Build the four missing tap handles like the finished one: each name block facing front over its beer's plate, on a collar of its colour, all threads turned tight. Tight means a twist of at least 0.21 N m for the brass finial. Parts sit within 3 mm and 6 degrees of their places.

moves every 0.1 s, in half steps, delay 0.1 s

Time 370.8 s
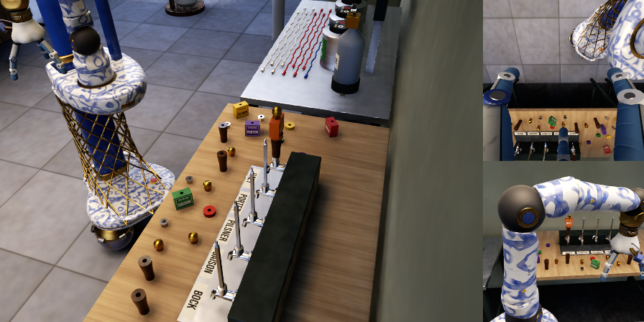C540 R340639529500600501575500566142t500418647i571541647m429541647e339572610

hold
R500494500
R500480500e500482500
R500464500e500464500
R500458500e500456500
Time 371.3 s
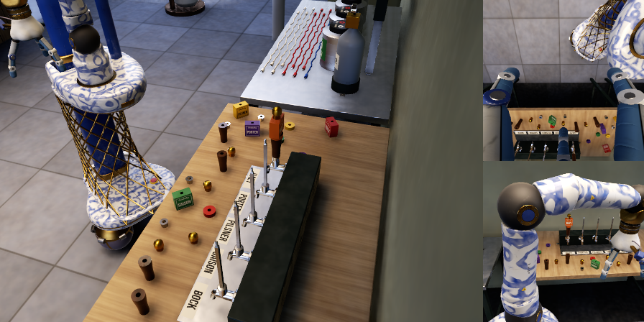C540 R340636529500600501575500566142t500418647i571541647m429541647e339570610

R500464500e500458500
R500476500e500470500
hold
hold
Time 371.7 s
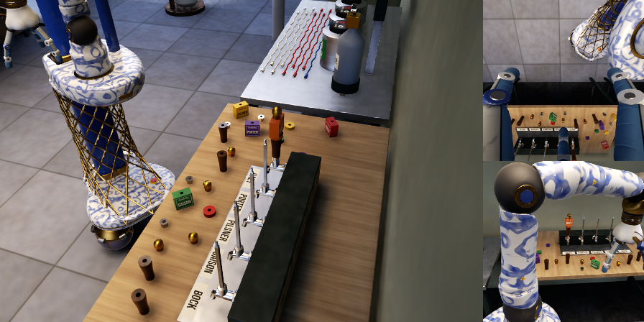C540 R340629529500600501575500566142t500418647i571541647m429541647e339562610

hold
hold
hold
B502499501
B506497504
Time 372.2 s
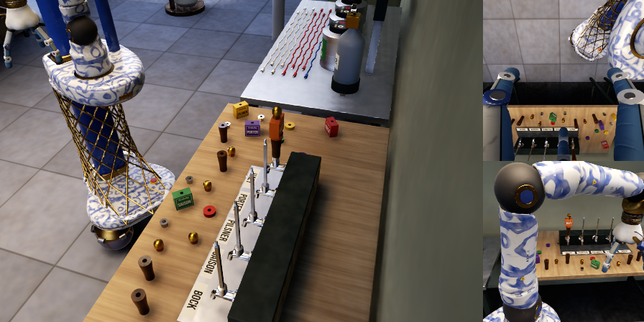C540 R340629529500600501575500566142t500418647i571541647m429541647e339562610

B510495507
B515492510
B519490513
B524488516
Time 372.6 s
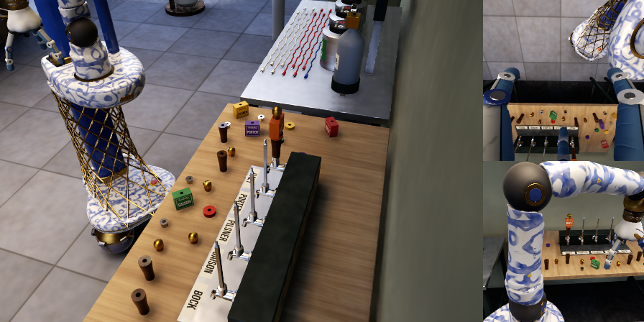C540 R344629523500600501573500568142t500418647i571541647m429541647e341562605

B528486519
B532484521
B535482523
B538481525
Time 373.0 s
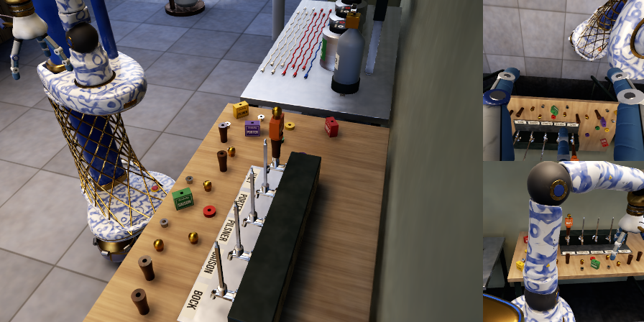C540 R354629510499600501569500572142t500418647i571541647m429541647e345562593

B541480527
B543479529
B545478530
B547477531
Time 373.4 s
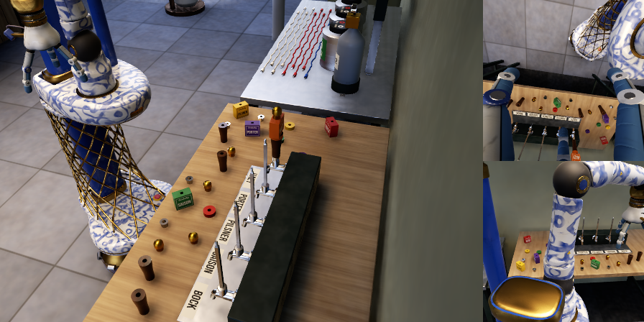C540 R370629492499600501563500578142t500418647i571541647m429541647e354562574

B548476532
B549476533
B549476533
B549476532
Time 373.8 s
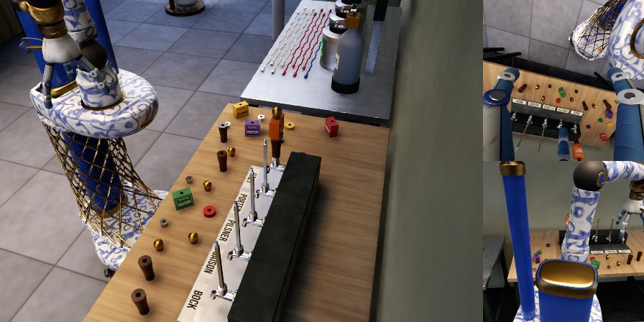C540 R390629474499600501555500584142t500418647i571541647m429541647e365562554

B548476532
B547477531
B545478530
B543479529
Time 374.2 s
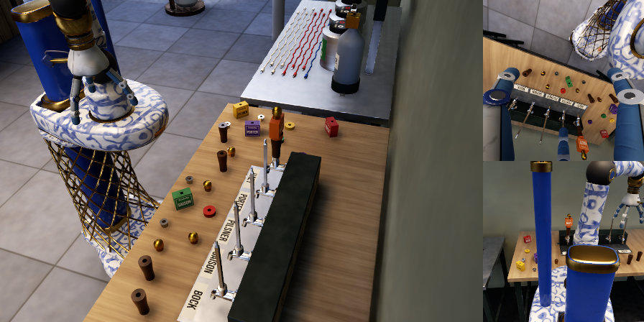C540 R412629457499600501546500589142t500418647i571541647m429541647e379562534

B541480528
B538481525
B534483523
B531485521
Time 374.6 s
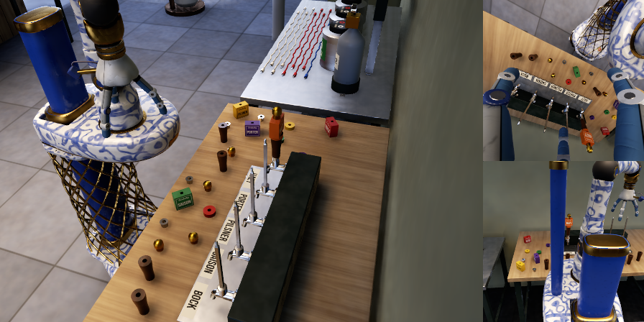C540 R431629445499600501539500592142t500418647i571541647m429541647e393562519

B528486518
B523488515
B519490513
B515492510
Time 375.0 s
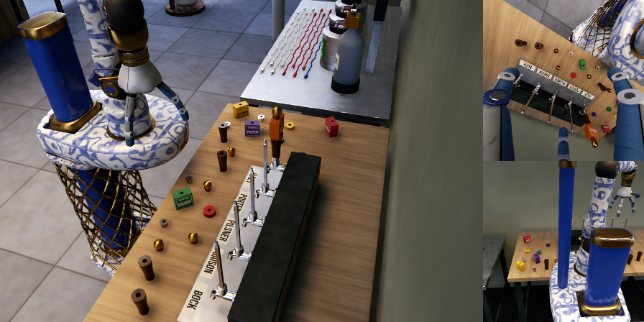C540 R444629438499600501534500594142t500418647i571541647m429541647e402562509

B510495507
B505497504
hold
hold
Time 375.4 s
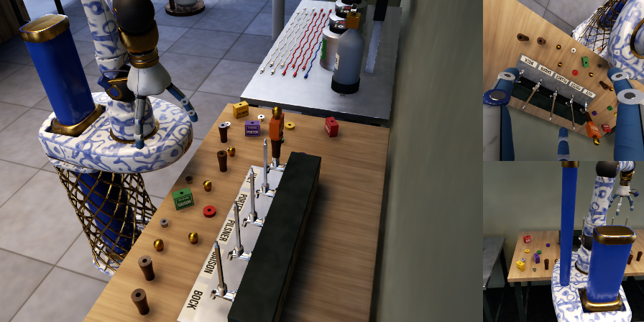C540 R448629436499600500532500595142t500418647i571541647m429541647e406562506

hold
hold
R508508515500508500500t500505500i496498500m504498500
R518520533500518500500t500510500i491495500m509495500
R527528550500526500500t500512500i490494500m510494500
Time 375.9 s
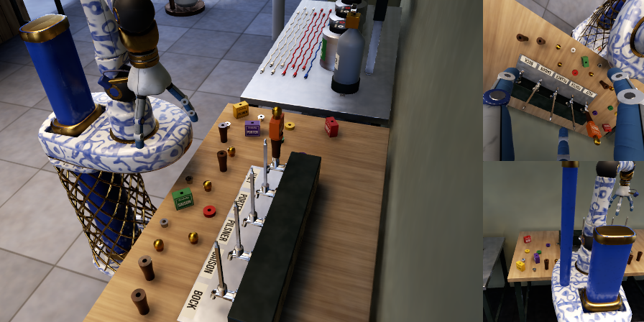C540 R449630438499600500534500594142t500419647i570540647m430540647e406562506

R533536562500532500500t500510500i491495500m509495500
R537540568501536498500t500507500i491495500m509495500
R538542569501538498500t500505500i491495500m509495500
R538542569501538498500t500505500i491495500m509495500
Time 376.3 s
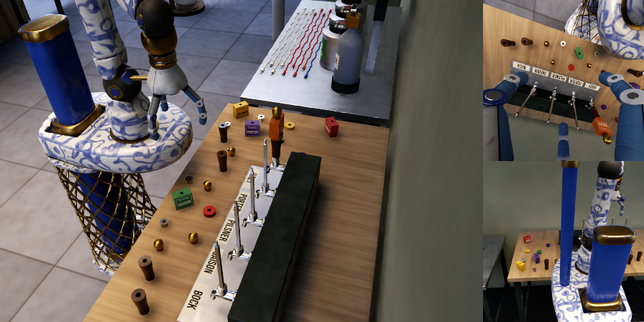C540 R456638451499600500555501583118t500433647i558534647m442534647e400562508

R537540571501536498500t500506500i491495500m509495500
R537540571503536499500t500507500i491494500m509495500
R537542571503538499500t500508500i491494500m509494500
R538542569501538498500t500508500i490494500m510494500
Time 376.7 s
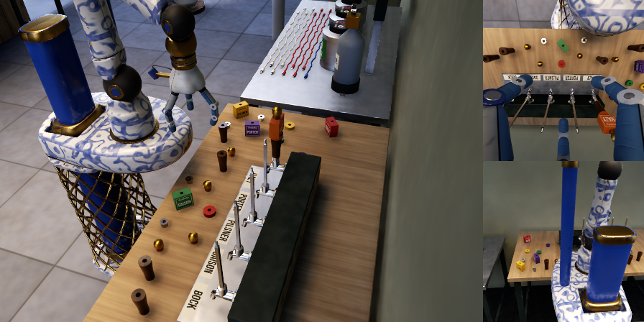C540 R465648468499600500579501561094t500441647i546526647m454527647e400562510

R536542570501536498500t500508500i490494500m510494500
R533542571503536499500t500508500i490494500m510494500
R530540572503538499500t500508500i489494500m511494500
R526540572501538498500t500510500i490495500m510495500
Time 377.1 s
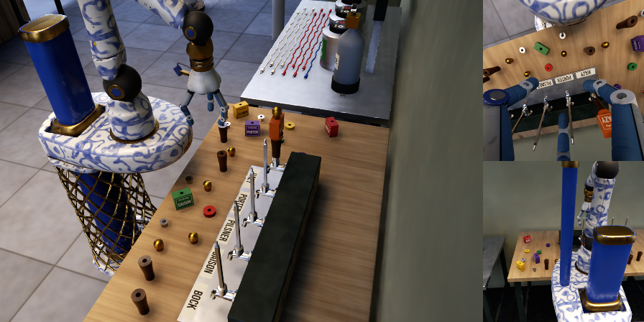C540 R472657482500600500592501540073t500449647i536521647m464521647e403561510

R523542573501538498500t500512499i495497499m505497499
R519542573503536499500t500512500i496498500m504498500
R516542574503536499500t500503499i497498499m503498499
R511540576503538499500t500506498i488493496m512493496
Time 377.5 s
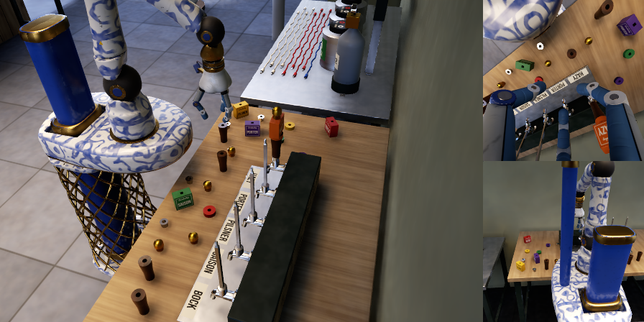C540 R477666498500600499599500512052t500463647i528516647m472516647e409561511

R508540577503538499500t500502500i499500500m501500500
R505542578501538498500t500504501i502501501m498501501
R501542578503536499500t500503501
R498542579503536499500t500504499i496498499m504497499
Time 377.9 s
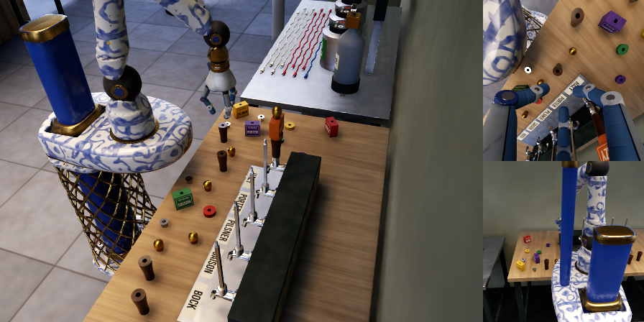C540 R479676515500600499599500483042t500467646i523514646m477514646e416562513

R498542579502538501500t500502500i501501500m499501500
R496542580502538501500
R496542580503538499500
R496542580503536499500
